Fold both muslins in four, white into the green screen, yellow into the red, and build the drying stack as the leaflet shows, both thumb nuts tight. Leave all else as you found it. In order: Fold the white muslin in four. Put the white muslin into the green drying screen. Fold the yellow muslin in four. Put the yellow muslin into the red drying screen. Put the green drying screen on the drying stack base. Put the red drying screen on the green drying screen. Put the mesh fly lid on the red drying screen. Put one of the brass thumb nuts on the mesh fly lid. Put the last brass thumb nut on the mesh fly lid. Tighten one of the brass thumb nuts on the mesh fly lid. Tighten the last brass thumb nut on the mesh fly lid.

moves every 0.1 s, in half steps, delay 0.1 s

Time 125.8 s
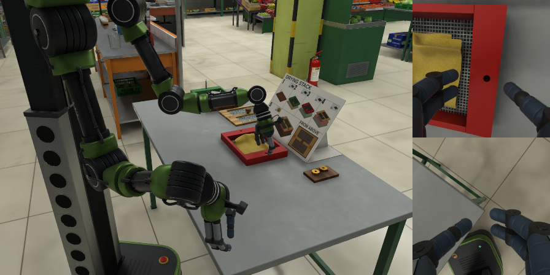C527 R507645397525597496453509412023t500480646i512519646m488519647e425620440 L558667550510597523535518408057t500538645i512463647m488464647e461616561

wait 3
L499500503
hold
hold
L499500503
hold
hold
L500524504499500498500
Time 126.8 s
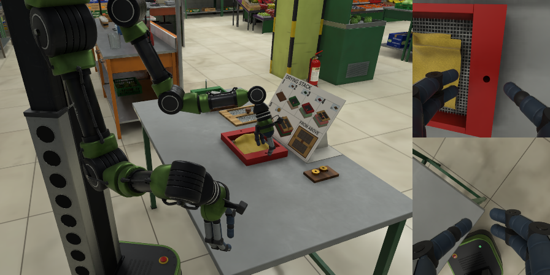C527 R507645397525597496453509412023t500480646i512519646m488519647e425620440 L559667551510597523535518408057t500538645i512463647m488464647e461616562

L502546505
L502560504
L502554504
L499536503
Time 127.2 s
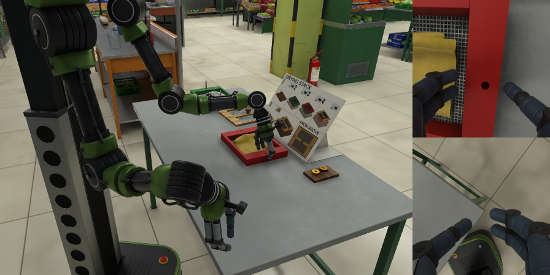C527 R507645397525597496453509412023t500480646i512519646m488519647e425620440 L559674551510597522535517408057t500538645i512463647m488464647e461616562

hold
hold
Lt500496501i500504500m500504500
Lt500488501i500512500m500512500
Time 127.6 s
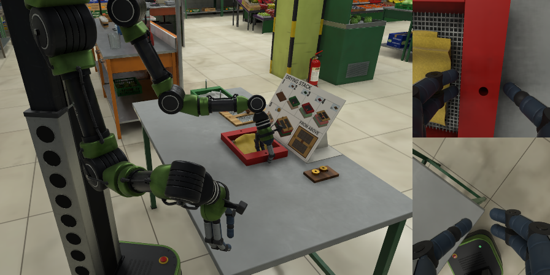C527 R507645397525597496453509412023t500480646i512519646m488519647e425620440 L559677551511597522535517408056t500537645i512463647m488464647e461615562

Li500512500m500512500
Lt500499500i500501500m500501500
Lt500494498i500506499m500505499
Lt500483494i500514496m500513496
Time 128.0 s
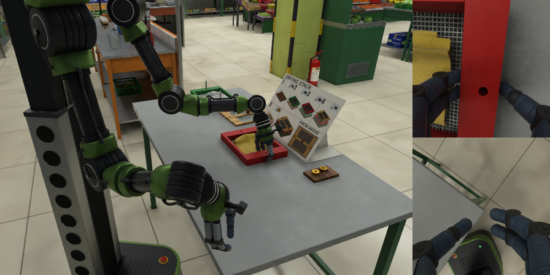C527 R507645397525597496453509412023t500480646i512519646m488519647e425620440 L559677551511597522535517408042t500530645i512470647m488471647e461615562

Lt500474490i500521494m500521494
hold
Lt500475491i500521494m500521494
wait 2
L498490501
L498476501
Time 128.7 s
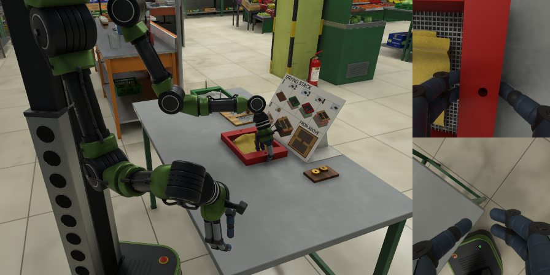C527 R507645397525597496453509412023t500480646i512519646m488519647e425620440 L559677551511597522535517408038t500527644i512472646m488472646e461616562

L498444501
L498412505
L492394526
L484388549502500499500t500477492i500524492m500523492
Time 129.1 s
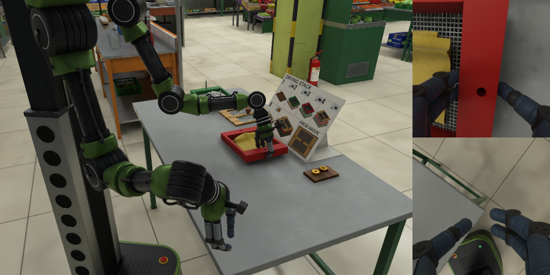C527 R507645397525597496453509412023t500480646i512519646m488519647e425620440 L559671551511597521535516408038t500526644i512470647m488471647e460616562

L475400577
L470416599504500498500
L465430614
L462438622505500498500
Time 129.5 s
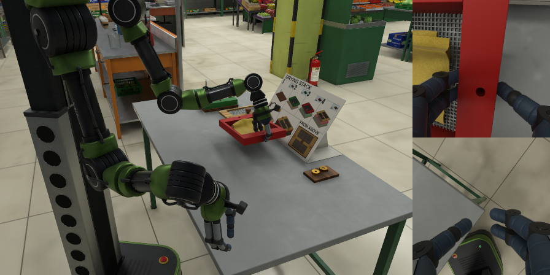C527 R507645397525597496453509412023t500480646i512519646m488519647e425620440 L556655563512597521535515408038t500526643i512470647m488471647e458617566

L461440623
L461440623505500498500
L461444625505500498500
L462452626
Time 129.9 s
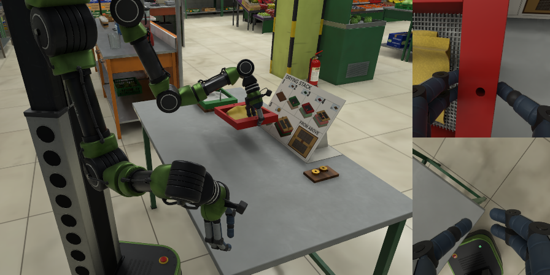C527 R507645397525597496453509412023t500480646i512519646m488519647e425620440 L551647580514597521536515408038t500526643i512470647m488471647e456617570

L461462629506500499500
L462472631t500478493
L460482632
L458490632505500502500
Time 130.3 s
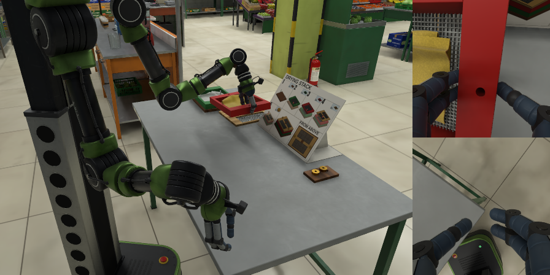C527 R507645397525597496453509412023t500480646i512519646m488519647e425620440 L545641600516596522536515408038t500526643i512470647m488471647e455617576

L458496632506500504500
L458496632
L460496632
L458496632505500502500
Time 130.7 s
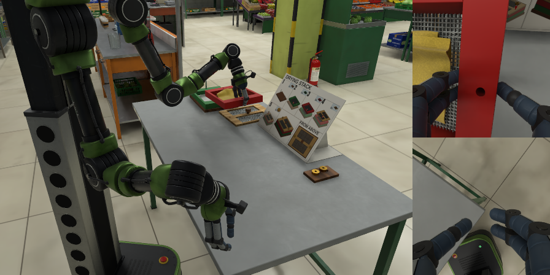C527 R507645397525597496453509412023t500480646i512519646m488519647e425620440 L539640623515596523535516408038t500526643i512470647m488471647e456615585

L458496632507500501500
L458496632
L458494632508500503500
L458494631
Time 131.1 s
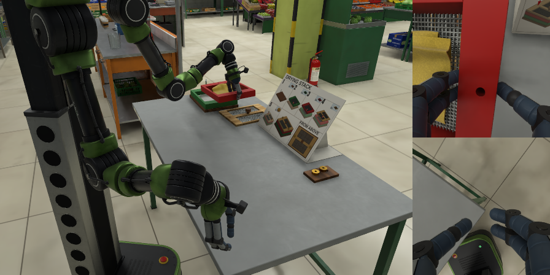C527 R507645397525597496453509412023t500480646i512519646m488519647e425620440 L533640642515596524535517408038t500526643i512470647m488471647e457613592

L458494631
L458496631505500502500
L458496632
L458496632505500502500t500479494m500524491
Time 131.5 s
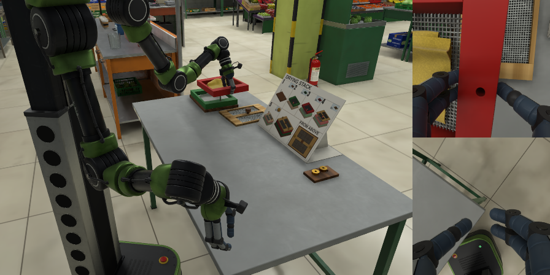C527 R507645397525597496453509412023t500480646i512519646m488519647e425620440 L527640663514596525535519408038t500526643i512470647m488471647e459608603

L459500630506500504500
L460506627502500505500
L465514612501500506500
L471518592499500507500
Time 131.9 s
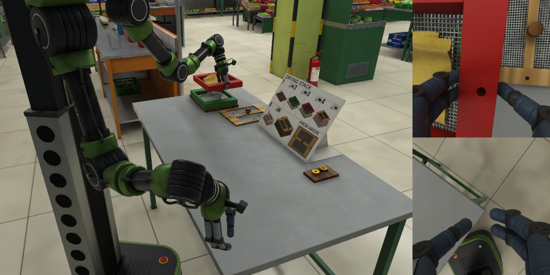C527 R507645397525597496453509412023t500480646i512519646m488519647e425620440 L521641684513596525534519408038t500527644i512471647m488472647e460599616

L480512557
L487504530502500504500
hold
hold
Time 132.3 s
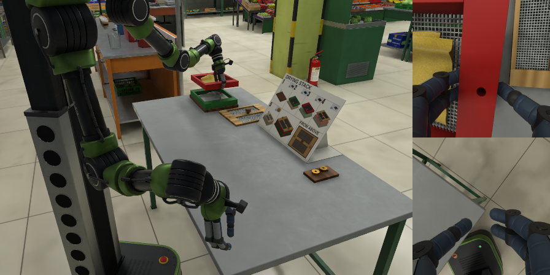C527 R507645397525597496453509412023t500480646i512519646m488519647e425620440 L518645696510597522534518408038t500527644i512471647m488472647e461591625

hold
hold
hold
L497494497505500502500
L498496495507500501500
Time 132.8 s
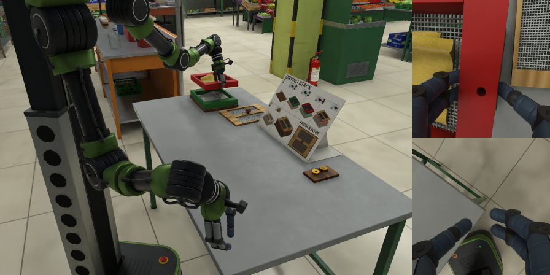C527 R507645397525597496453509412023t500480646i512519646m488519647e425620440 L518645696510597523534518408038t500527644i512471647m488472647e462590625

L497500493509500500500
L494504492509500500500
L494506492509500500500
L494510492
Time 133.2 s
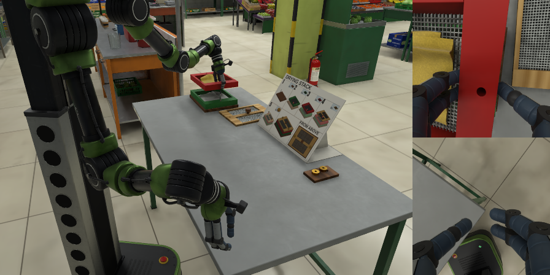C527 R507645397525597496453509412023t500480646i512519646m488519647e425620440 L517645696510596525534521408038t500527644i512471647m488472647e461592624

L496510495
L497510497
L498510496
L498510496
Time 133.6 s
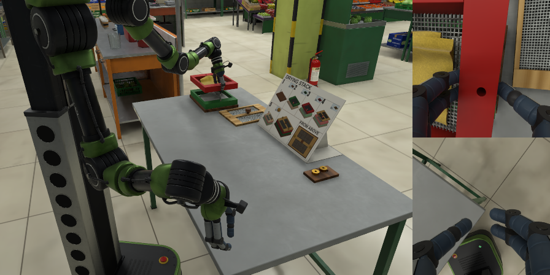C527 R507645397525597496453509412023t500480646i512519646m488519647e425620440 L517648695510596526534522408038t500527644i512471647m488472647e460594623

L498510496
L497510499t500479494i500524491
hold
L497502499
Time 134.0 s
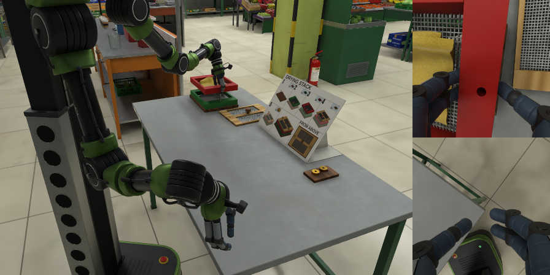C527 R507645397525597496453509412023t500480646i512519646m488519647e425620440 L517651695510596526534522408038t500527644i512471647m488472647e460594623

hold
hold
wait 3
L498492495
hold
